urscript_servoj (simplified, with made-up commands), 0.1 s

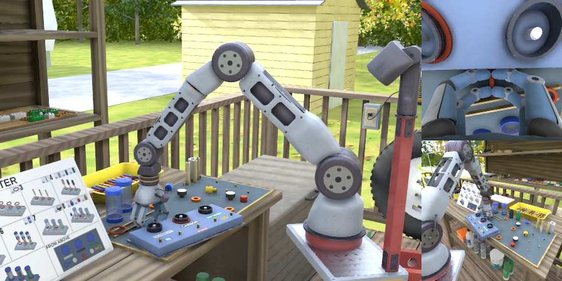R joints 24 40 103 0 36 -58, 820 -232 13, 0 0 -100, 83 56 0, 0, tips 18 -9 131, 18 8 132, -18 7 132, -18 -7 132. Torso joints 319. Base. Camera 914 1265 670, -18 -95 -24, -98 18 1
servoj([0.4269, 0.7015, 1.8044, -0.0008, 0.6315, -1.0178])
rq_move(254)
set_thumb([0.018, -0.009, 0.131])
set_index([0.018, 0.008, 0.132])
set_middle([-0.018, 0.007, 0.132])
set_ring([-0.018, -0.007, 0.132])
set_torso([0.319])
set_base([0.000, 0.000, 0.0000])

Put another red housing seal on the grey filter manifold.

servoj([0.4256, 0.6888, 1.8063, -0.0009, 0.6423, -1.0165])
rq_move(255)
set_thumb([0.018, -0.005, 0.129])
set_index([0.018, 0.001, 0.128])
set_middle([-0.018, -0.001, 0.128])
set_ring([-0.018, 0.001, 0.128])
set_base([0.000, 0.000, -0.0001])
